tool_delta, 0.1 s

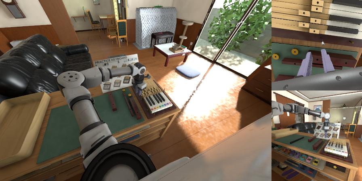R 22 539 495, 0 100 0, 67 0 -74, 24. Base. Camera 661, 0 72 69, 100 0 0

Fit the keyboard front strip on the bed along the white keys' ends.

R493480500500500534500 B500500500
